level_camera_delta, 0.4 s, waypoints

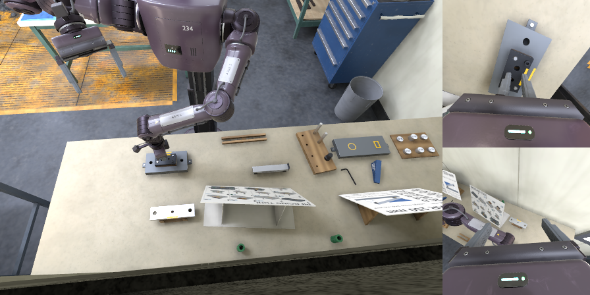R -314 445 442, 39 65 -65, -82 -6 -56, 110. L -268 983 481, 0 100 0, -36 0 93, 22. Base. Camera 1922, 1 88 48, 100 -2 0

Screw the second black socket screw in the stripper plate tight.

R500500500500500500500 L521500493500427499500 B500500500
